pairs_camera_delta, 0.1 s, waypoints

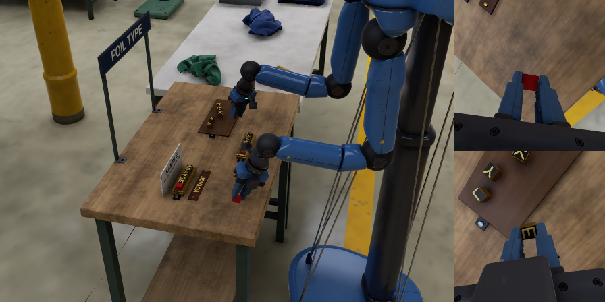R 38 -146 2133, -22 66 72, 83 -27 50, 21. L 39 138 1722, -37 69 62, 92 17 36, 21. Base. Camera 1171, -2 -82 -57

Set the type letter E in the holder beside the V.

R: position x=+9 y=+34 z=-49 rotation rx=-0.8 ry=+15.8 rz=+9.8 grip=-9 | L: position x=+1 y=+0 z=+0 rotation rx=+0.5 ry=-0.2 rz=-0.3 grip=-21 | base forward=+1 left=+0 turn_left=+0.0
